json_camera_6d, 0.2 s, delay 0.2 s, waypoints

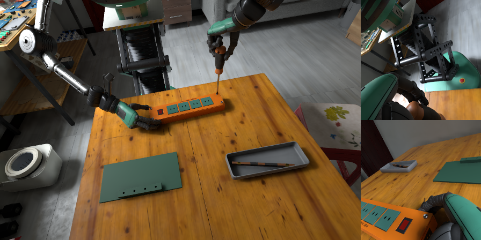R -105 -18 725, 81 4 58, 40 69 -61, 68, tips 15 7 125, 24 91 125, 6 90 125, -10 43 56, -22 42 51. L 135 -217 610, 3 65 76, 67 55 -50, 24, tips 16 -28 124, 23 -65 125, 6 -67 126, -10 -43 56, -21 -38 54. Base. Camera 1237, -10 -64 -77
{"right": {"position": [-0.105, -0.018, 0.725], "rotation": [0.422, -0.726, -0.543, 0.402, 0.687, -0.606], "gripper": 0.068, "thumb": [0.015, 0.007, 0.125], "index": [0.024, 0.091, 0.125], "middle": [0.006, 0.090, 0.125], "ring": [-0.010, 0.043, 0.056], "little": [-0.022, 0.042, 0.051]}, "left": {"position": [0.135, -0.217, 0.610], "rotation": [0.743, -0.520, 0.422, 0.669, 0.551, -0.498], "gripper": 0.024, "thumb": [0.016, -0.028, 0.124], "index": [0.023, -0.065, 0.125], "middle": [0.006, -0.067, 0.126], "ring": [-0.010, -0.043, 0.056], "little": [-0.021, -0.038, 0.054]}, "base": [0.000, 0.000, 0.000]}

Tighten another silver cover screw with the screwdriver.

{"right": {"position": [-0.105, -0.018, 0.725], "rotation": [0.422, -0.726, -0.542, 0.404, 0.686, -0.605], "gripper": 0.054, "thumb": [0.017, 0.036, 0.121], "index": [0.023, 0.076, 0.125], "middle": [0.006, 0.075, 0.123], "ring": [-0.010, 0.043, 0.056], "little": [-0.021, 0.041, 0.052]}, "left": {"position": [0.136, -0.213, 0.610], "rotation": [0.991, -0.120, 0.052, 0.127, 0.782, -0.610], "gripper": 0.009, "thumb": [0.017, -0.054, 0.115], "index": [0.022, -0.055, 0.121], "middle": [0.006, -0.052, 0.120], "ring": [-0.010, -0.043, 0.056], "little": [-0.020, -0.038, 0.054]}, "base": [0.000, 0.000, 0.000]}
